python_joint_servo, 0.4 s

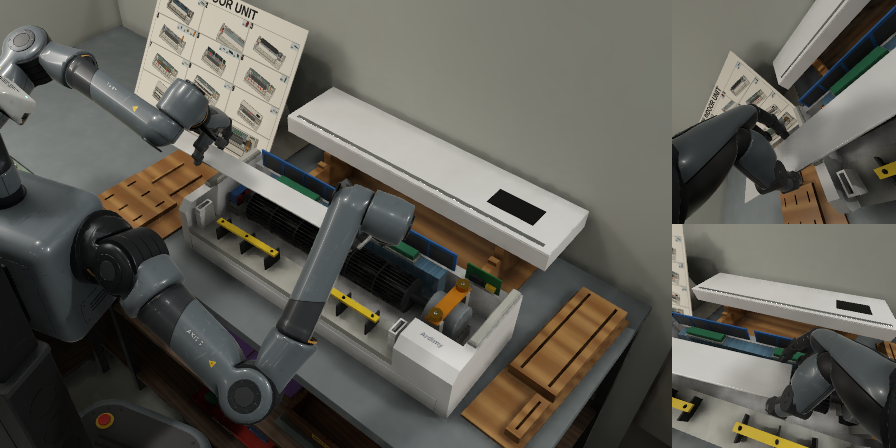R joints -26 57 62 117 93 -96 31, 350 -525 205, 2 53 -85, 93 -33 -18, 35, tips 17 10 123, 26 78 125, 6 45 63, -14 43 56. L joints 111 22 -76 107 78 -104 92, 441 -138 230, -1 31 -95, -99 9 4, 34, tips 17 -12 124, 27 -80 125, 6 -45 64, -14 -42 57. Torso joints 555. Base. Camera -554 -849 1165, 66 28 -69, 39 -92 0
right.servo_j([-0.449, 0.992, 1.084, 2.050, 1.631, -1.682, 0.540])
right.gripper.move(0.035)
right.move_thumb(0.017, 0.010, 0.123)
right.move_index(0.026, 0.078, 0.125)
right.move_middle(0.006, 0.045, 0.063)
right.move_ring(-0.014, 0.043, 0.056)
left.servo_j([1.931, 0.389, -1.320, 1.862, 1.358, -1.813, 1.614])
left.gripper.move(0.034)
left.move_thumb(0.017, -0.012, 0.124)
left.move_index(0.027, -0.080, 0.125)
left.move_middle(0.006, -0.045, 0.064)
left.move_ring(-0.014, -0.042, 0.057)
torso.move(0.555)
base.move(0.000, 0.000, 0.000)

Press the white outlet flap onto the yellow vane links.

right.servo_j([-0.589, 0.944, 1.215, 1.922, 1.649, -1.709, 0.329])
right.gripper.move(0.020)
right.move_thumb(0.020, 0.022, 0.123)
right.move_index(0.025, 0.067, 0.123)
right.move_ring(-0.013, 0.042, 0.057)
left.servo_j([1.959, 0.161, -1.324, 1.752, 1.346, -1.789, 1.720])
left.gripper.move(0.019)
left.move_thumb(0.018, -0.024, 0.123)
left.move_index(0.026, -0.068, 0.124)
left.move_ring(-0.013, -0.043, 0.056)
torso.move(0.553)
